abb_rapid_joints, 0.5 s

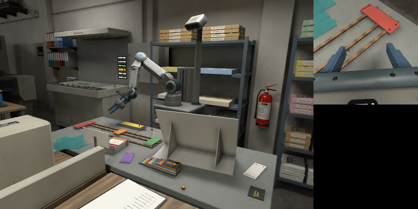R joints 84 52 52 135 -163 49 -50, 478 -319 121, 67 -45 -59, -55 -84 1, 81. Torso joints 615. Base. Camera 1503 926 539, -77 -59 -23, -61 79 1
MoveAbsJ [84.1,51.6,51.5,135.0,-162.9,48.6,-50.2], vmax, fine, tool0;
g_MoveTo 80.9;
Set_torso [614.9];
Set_base [0.0,0.0,0.0];

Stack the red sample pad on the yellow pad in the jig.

MoveAbsJ [99.0,70.3,60.2,113.3,-164.9,15.9,-86.1], vmax, fine, tool0;
